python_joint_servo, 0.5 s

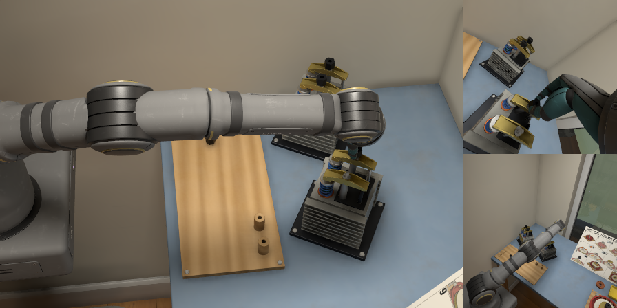R joints 23 62 37 46 0 59 -64, 654 16 168, 0 0 -100, 58 82 0, 5, tips 14 27 104, 13 51 105, 6 38 53. Torso joints 580. Base. Camera 355 -720 1071, 8 64 -77, 99 -12 0
arm.servo_j([0.407, 1.089, 0.651, 0.810, 0.005, 1.024, -1.114])
arm.gripper.move(0.005)
arm.move_thumb(0.014, 0.027, 0.104)
arm.move_index(0.013, 0.051, 0.105)
arm.move_middle(0.006, 0.038, 0.053)
torso.move(0.580)
base.move(0.000, 0.000, 0.000)

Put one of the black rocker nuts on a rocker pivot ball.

arm.servo_j([0.136, 0.723, 0.174, 1.324, -0.045, 0.469, -0.128])
arm.gripper.move(0.000)
arm.move_thumb(0.015, 0.039, 0.101)
arm.move_index(0.015, 0.042, 0.102)
